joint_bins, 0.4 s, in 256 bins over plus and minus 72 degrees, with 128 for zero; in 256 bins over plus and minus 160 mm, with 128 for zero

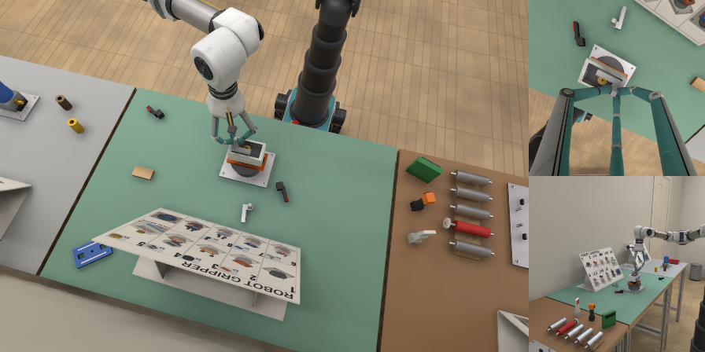R joints 66 45 -69 113 75 -98 155, 546 -172 147, 1 3 -100, -1 -100 -3, 5, tips 0 -17 199, 5 2 199, -5 2 198. Torso joints 411. Base. Camera 924 12 875, -38 -9 -92, -29 96 2

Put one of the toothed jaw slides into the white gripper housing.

127 128 127 128 126 130 128 24 128 128 128 128 128 128 128 128 128 128 128 128 128
